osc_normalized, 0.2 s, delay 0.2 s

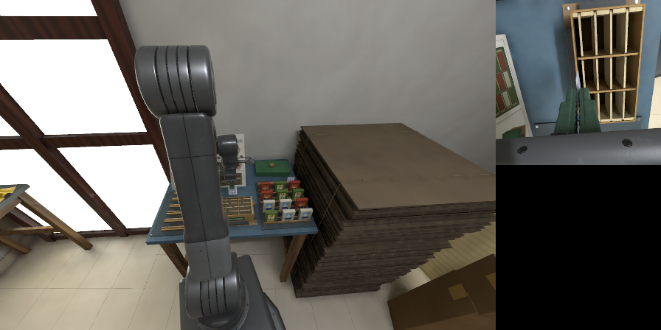R 434 -142 971, 0 0 -100, -96 27 0, 3. Base. Camera -89 -29 1530, 73 -27 -63, -34 -94 0

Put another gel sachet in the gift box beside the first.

[0.000, 0.000, 0.000, 0.000, 0.000, 0.000, 1.00, 0.000, 0.000, 0.000]
